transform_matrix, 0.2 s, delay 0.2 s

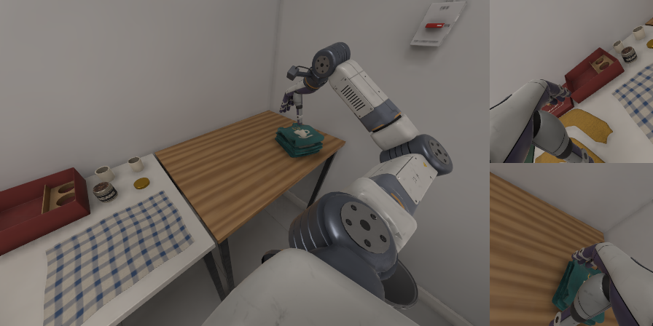R 333 -651 264, 0 0 -100, 86 -51 0, 96, tips 15 -12 123, 21 106 124, 4 106 125, -13 106 121, -28 104 102. L 485 265 267, 25 -6 -97, -94 22 -26, 96, tips 15 12 123, 21 -106 124, 4 -106 125, -13 -107 122, -28 -105 102. Base. Head -52 40. Camera 102 -67 529, 47 -60 -64, -79 -62 0
right matrix: 0.513 0.858 0.003 0.333 0.858 -0.513 -0.004 -0.651 -0.002 0.004 -1.000 0.264; gripper: 0.096; thumb: 0.015 -0.012 0.123; index: 0.021 0.106 0.124; middle: 0.004 0.106 0.125; ring: -0.013 0.106 0.121; little: -0.028 0.104 0.102
left matrix: -0.231 -0.940 0.251 0.485 -0.973 0.224 -0.056 0.265 -0.004 -0.257 -0.966 0.267; gripper: 0.096; thumb: 0.015 0.012 0.123; index: 0.021 -0.106 0.124; middle: 0.004 -0.106 0.125; ring: -0.013 -0.107 0.122; little: -0.028 -0.105 0.102
base: 0.000 0.000 0.000
head: -0.908 0.698

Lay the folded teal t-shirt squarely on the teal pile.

right matrix: 0.495 0.869 -0.001 0.334 0.869 -0.495 0.003 -0.632 0.002 -0.002 -1.000 0.262; thumb: 0.015 -0.013 0.123; middle: 0.004 0.106 0.126; ring: -0.013 0.107 0.121; little: -0.028 0.105 0.102
left matrix: -0.231 -0.940 0.251 0.485 -0.973 0.224 -0.056 0.265 -0.003 -0.257 -0.966 0.267; middle: 0.004 -0.107 0.125
